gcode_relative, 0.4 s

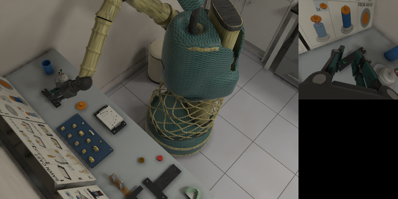R 845 111 74, 75 -25 -61, -31 -95 0, 32. Base. Camera 606 1098 1361, -16 -54 -82, -97 25 3

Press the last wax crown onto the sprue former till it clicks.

G91 G1 X2.3 Y0.0 Z-2.6 A0.2 B-0.2 C-0.3 S32.2
